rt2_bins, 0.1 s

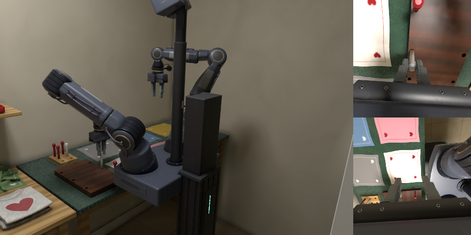R 263 -186 403, 0 0 -100, -100 0 0, 45. L 376 114 117, 0 0 -100, 0 100 0, 17. Base. Camera -712 883 680, 59 -76 -27, -78 -62 4

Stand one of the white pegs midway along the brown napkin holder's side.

0 128 128 128 128 128 128 152 128 127 126 128 128 128 255 128 128 128
